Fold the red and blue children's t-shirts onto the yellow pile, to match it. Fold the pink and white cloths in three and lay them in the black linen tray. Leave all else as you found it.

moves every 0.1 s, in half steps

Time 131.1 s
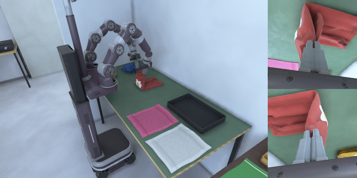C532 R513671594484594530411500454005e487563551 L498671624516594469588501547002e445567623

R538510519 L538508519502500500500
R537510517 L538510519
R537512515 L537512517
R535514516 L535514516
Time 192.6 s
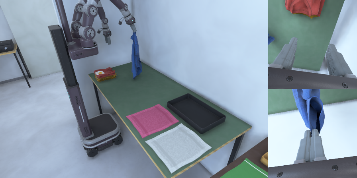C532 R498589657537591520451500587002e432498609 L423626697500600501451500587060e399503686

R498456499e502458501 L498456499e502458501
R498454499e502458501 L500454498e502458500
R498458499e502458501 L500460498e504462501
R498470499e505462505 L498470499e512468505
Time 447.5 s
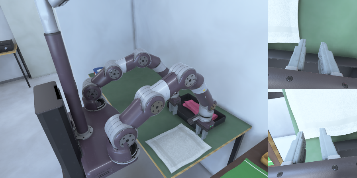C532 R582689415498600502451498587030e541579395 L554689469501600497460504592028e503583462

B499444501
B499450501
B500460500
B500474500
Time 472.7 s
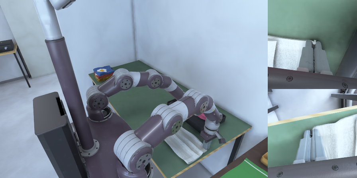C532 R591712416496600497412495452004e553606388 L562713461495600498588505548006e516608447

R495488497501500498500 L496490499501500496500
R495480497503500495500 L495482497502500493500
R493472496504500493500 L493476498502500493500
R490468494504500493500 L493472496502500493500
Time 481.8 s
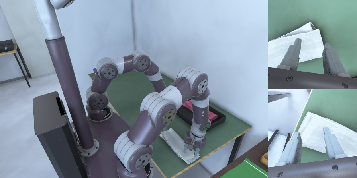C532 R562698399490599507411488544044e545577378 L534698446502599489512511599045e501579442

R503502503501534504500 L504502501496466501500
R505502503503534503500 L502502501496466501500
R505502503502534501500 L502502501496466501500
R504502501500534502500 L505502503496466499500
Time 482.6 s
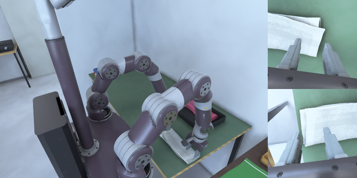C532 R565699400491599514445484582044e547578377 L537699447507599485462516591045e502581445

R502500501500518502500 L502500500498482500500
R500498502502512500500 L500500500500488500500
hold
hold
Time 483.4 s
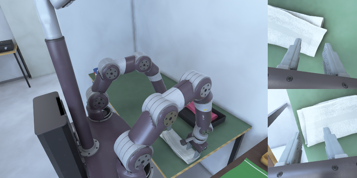C532 R565700400492598515453483586044e547579377 L537700447508599485453517587045e502581445

R500514498 L498516499
R498518499 L498520499500500498500
R498520499 L498522499
R498522499499500502500 L500522498
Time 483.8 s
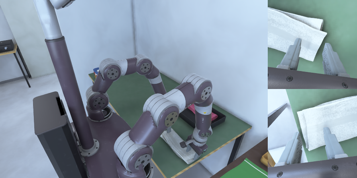C532 R565705400492598515453483587044e549583378 L537705447509598485453517587045e503585445

R498520499 L500522498
R500518498500500500500 L498520499
R498516499 L498516499
R498512499 L498512499
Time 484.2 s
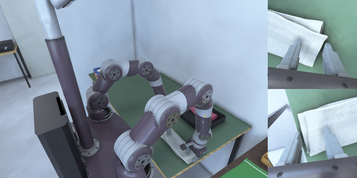C532 R565709400491598515453483587044e550587378 L537710447508598485453517587045e505589446

R498506499 L500506498
hold
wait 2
L498500500
R500502498 L498502500
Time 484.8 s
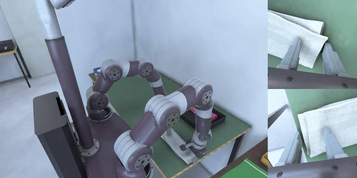C532 R565710400491598515453483587044e551588378 L537710447509598485453517587045e505590446

R500504498 L498502500
R498504500 L498502499
R498502500 L498504499
R498502499 L498504499
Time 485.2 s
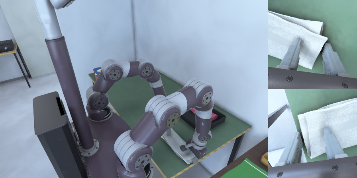C532 R565711400491598515453483587044e551588379 L537711447509598485453518586045e505591446

R498504499 L498504499
L498504499
L498504500
hold
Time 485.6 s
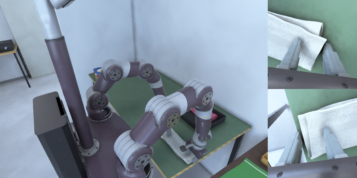C532 R565711400491598515453483587045e551589379 L537712447509598485453518586045e505592446

R498502500 L498502499
hold
R498502499
L498504499498500500500
hold
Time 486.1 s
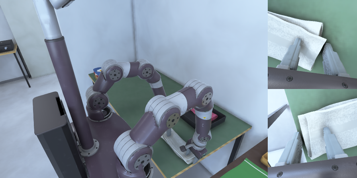C532 R565711400491598515453482587045e551589379 L537712447509598484453518586045e505592446

L498504499500500500500
hold
hold
R495502505500500500460 L502504493500500500460
R492504510500500500460 L505504486500500500460
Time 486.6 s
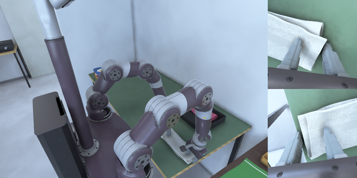C532 R565711400491598516453482586032e551589379 L538712446509598484453518586029e506592446

R491504513500500498490 L507502486500500500490
R492506510498500499495 L503506489500500500495
R494508508498500500490 L502506491
R497506503498500500490
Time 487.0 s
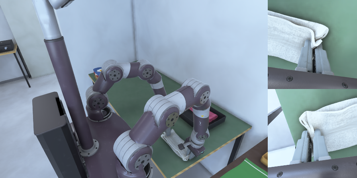C532 R564711403491598516453482587012e550589381 L539712444509598484453518586008e506592444

R496506499500500500494
R496506499500500500494
R498506499498500500495
R498506499498500500495
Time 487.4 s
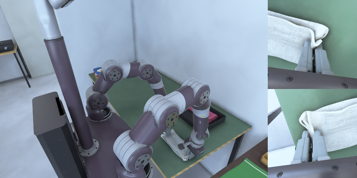C532 R564711403491598515453482587009e550589381 L539712444509598484453518587008e506592444

R498508499500500500495
hold
hold
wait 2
R498504499 L499502496
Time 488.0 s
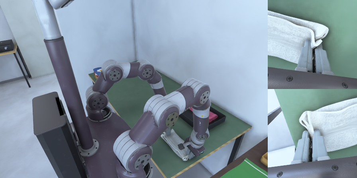C532 R564711403491598516453482586009e550589381 L539712444509598484453518587008e506592444

R498498499 L499498496
R498490499 L500490498
R500482498 L498480499
R500474498 L498472499
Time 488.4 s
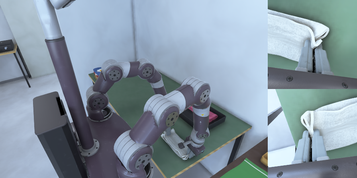C532 R564709403491598515453482587008e549587380 L539710444509598484453518586008e506590444

R498470499 L498468499
R498468500 L500468500
R500468502 L502468501
R505468505 L503468503
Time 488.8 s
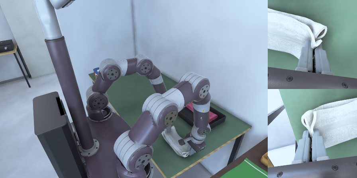C532 R564702403491598515453482587007e547581379 L539703444509598484453518587008e504584443

R507468504 L508468506
R510470506 L510468508
R512470507 L512470507
R515472509 L514474507
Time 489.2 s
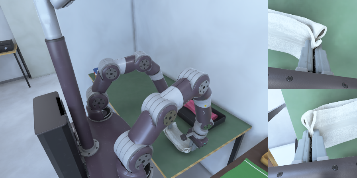C532 R566696404491598515453482587007e546577378 L542696445509598484453518586008e503580443

R515476511 L515476509
R515480509 L515478509
R517482508 L515480509
R518482508 L515482509500500502500
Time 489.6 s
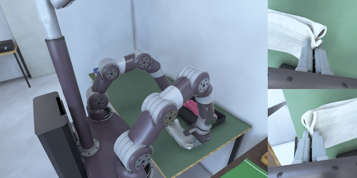C532 R570691407491598515453482587007e545575378 L545692447509598484453518586008e502578444

R518484508 L518484508
R522484507500500498500 L520486505
R524486504 L524484506
R526486506 L524486506
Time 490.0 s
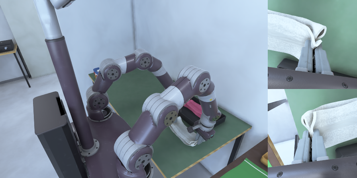C532 R575688408492599515453483587007e546574377 L550688449508598484453518587008e504578444

R528488505 L526488506
R531490507 L528488505
R531492507 L528490505
R528492505 L526492506502498500500
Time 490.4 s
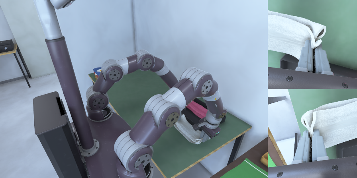C532 R582686410492599515453483587007e548576377 L557686450508598484453518587008e506579444

R525494502500500498500 L524494504
R517496502 L517496502500500500500
R511498503 L509498502
L502498501
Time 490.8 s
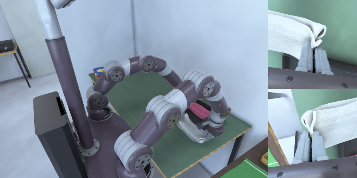C532 R586685410492599515453483587007e550578377 L561686451508599485453517586008e508581444

hold
L498498499
hold
hold
hold
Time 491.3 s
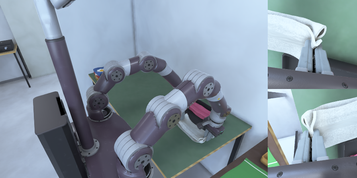C532 R586685411492599515453483587007e550578377 L561686451508599485453517586008e508581444

B500504500
B500514500
B501529499
B502543499
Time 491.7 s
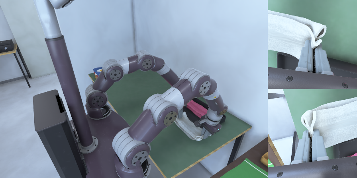C532 R583685417492599515453483587007e547578382 L558686458508599485453516587008e505581450

B502552499
B502556499
B502555499
B501549499
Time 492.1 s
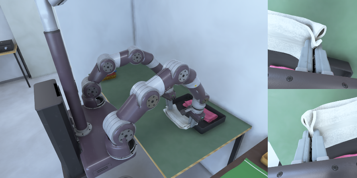C532 R572685440492599514453484587007e536578403 L547686480508598484453517587008e495581471

R500498494 B501539499
B501525500
B501510500
B507502500
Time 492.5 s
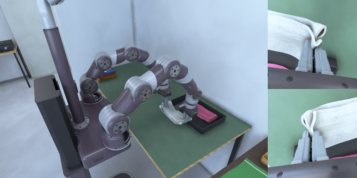C532 R568685448493599514453484587007e531578414 L543686488508598484453517587008e490581481

B520501500
B534503500
B544505501
B549506501
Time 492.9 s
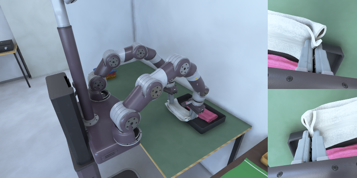C532 R581685456492599515453483587007e542579421 L556686497508599485453517587008e501582489

B549506500
R495496497500500500500 B545505500
B536504500
R495494495 B523502500
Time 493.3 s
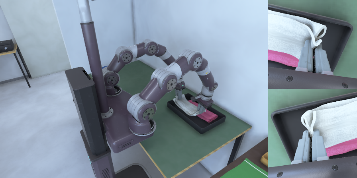C532 R596686467492599514453484587007e558578432 L572686508508599485453517587008e516581500

B510501500
hold
hold
hold
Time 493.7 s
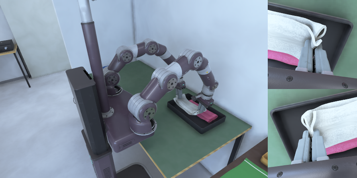C532 R596685467492599515453484587007e560578434 L571685508508599485453517587008e518581501

hold
hold
hold
hold
